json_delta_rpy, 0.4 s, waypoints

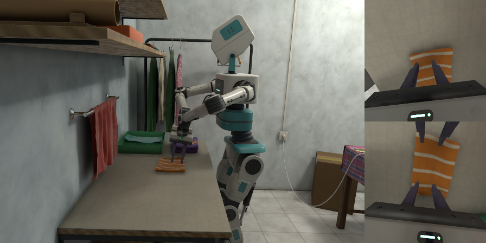R 397 26 785, 17 12 -98, 98 -14 15, 44. L 417 171 783, 14 -9 -99, 98 -14 15, 44. Base. Camera 592 1750 1349, -12 -97 -20, -99 12 3

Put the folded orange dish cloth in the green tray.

{"right": {"position": {"x": 112.0, "y": -14.7, "z": -16.2}, "rotation": {"roll": 2.5, "pitch": 15.5, "yaw": -2.4}}, "left": {"position": {"x": 120.6, "y": -16.9, "z": -14.1}, "rotation": {"roll": 2.4, "pitch": 15.5, "yaw": -2.8}}}
